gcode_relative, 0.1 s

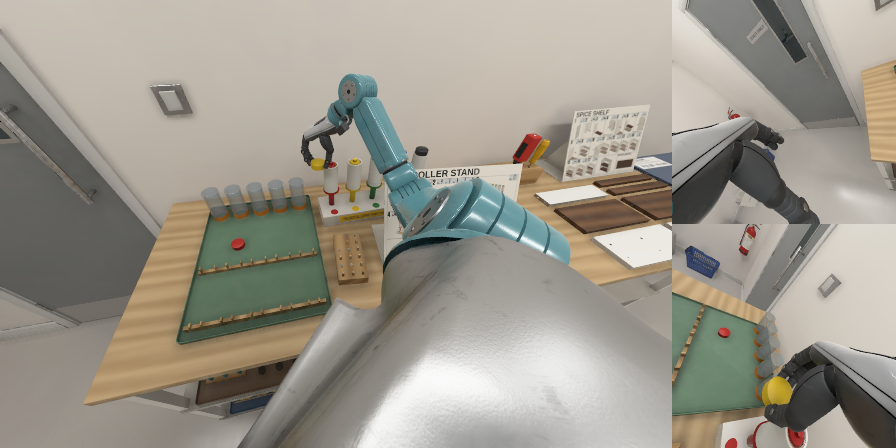R 434 -543 270, 0 0 -100, 99 11 0, 34, tips 15 23 124, 22 72 125, 3 71 124. L 458 334 529, 0 0 -100, -100 0 0, 96, tips 15 12 123, 21 -106 124, 4 -106 125. Base. Head -58 46. Camera 78 -68 618, 37 -59 -72, -85 -53 0

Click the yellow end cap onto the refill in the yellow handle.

T1 G91 G1 X-7.3 Y-21.2 Z0.5 A0.0 B0.0 C0.0 S18.8
